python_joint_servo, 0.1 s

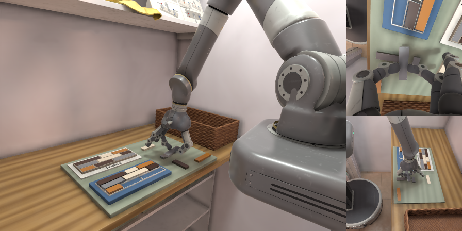R joints 36 38 17 121 -31 22 -8, 506 -160 70, 10 0 -99, 99 6 10, 15, tips 0 -22 159, 30 103 172, 0 16 160, -30 105 172. Torso joints 880. Base. Camera 40 512 441, 55 -79 -27, -81 -59 6
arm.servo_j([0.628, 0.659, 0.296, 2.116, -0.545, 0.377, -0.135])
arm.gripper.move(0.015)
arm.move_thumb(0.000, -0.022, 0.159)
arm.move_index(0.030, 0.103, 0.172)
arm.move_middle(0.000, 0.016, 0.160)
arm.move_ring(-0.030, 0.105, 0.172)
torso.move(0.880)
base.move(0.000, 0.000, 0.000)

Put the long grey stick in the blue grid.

arm.servo_j([0.471, 0.626, 0.233, 2.180, -0.507, 0.317, 0.038])
arm.gripper.move(0.000)
arm.move_thumb(0.000, -0.009, 0.152)
arm.move_index(0.030, 0.098, 0.175)
arm.move_middle(0.000, -0.003, 0.149)
arm.move_ring(-0.030, 0.101, 0.174)
